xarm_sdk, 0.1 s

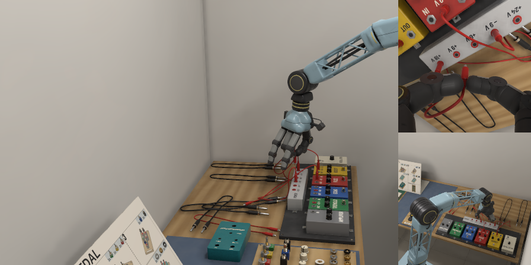R 662 -210 134, 11 -5 -99, 44 90 0, 2, tips 0 -14 158, 30 95 176, 0 12 160, -30 95 176. Base. Camera 241 1500 722, 41 -87 -27, -91 -41 -5
arm.set_servo_cartesian([661.6, -209.6, 133.5, 179.9, 7.2, 154.1])
arm.set_gripper_position(13)
arm.move_thumb(0.0, -13.7, 158.3)
arm.move_index(30.3, 94.9, 176.3)
arm.move_middle(0.0, 12.0, 160.2)
arm.move_ring(-30.3, 95.0, 175.8)
base.move(0.0, 0.0, 0.0)

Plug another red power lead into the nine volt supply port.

arm.set_servo_cartesian([661.7, -208.7, 110.4, 180.3, 7.6, 154.2])
arm.set_gripper_position(0)
arm.move_thumb(0.0, -2.1, 151.1)
arm.move_index(30.3, 94.5, 176.5)
arm.move_middle(0.0, -7.1, 148.1)
arm.move_ring(-30.3, 94.8, 175.9)
